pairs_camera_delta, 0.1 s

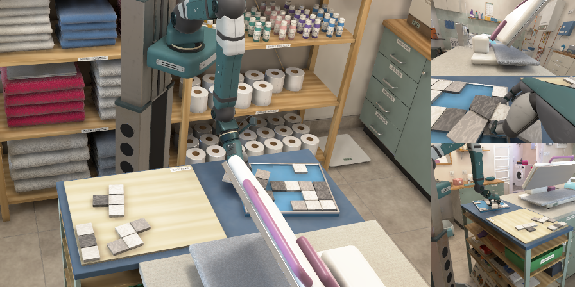R 109 118 1927, 45 79 42, -19 54 -82, 26, tips 16 18 124, 15 74 125, 6 45 63. Base. Camera 2099, 10 -82 -57

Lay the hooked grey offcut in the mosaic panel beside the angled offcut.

position x=+62 y=-9 z=+24 rotation rx=+0.6 ry=-5.4 rz=-4.4 grip=-15 thumb thumb_x=+2 thumb_y=+20 thumb_z=-4 index index_x=+2 index_y=-19 index_z=-5 middle middle_x=+0 middle_y=+0 middle_z=+0 | base forward=+0 left=+0 turn_left=+0.0
